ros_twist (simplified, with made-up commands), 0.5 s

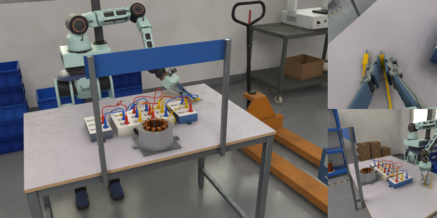R 394 532 822, 59 57 -57, 69 -72 0, 11. Base. Camera 1983 -203 1546, -86 31 -41, 35 94 -3

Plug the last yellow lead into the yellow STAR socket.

twist: {linear: {x: -0.039, y: -0.085, z: 0.115}, angular: {x: -0.11, y: 0.13, z: -0.25}}
gripper: {position: 0.000}
cmd_vel: {linear: {x: 0.000, y: 0.000}, angular: {z: 0.000}}
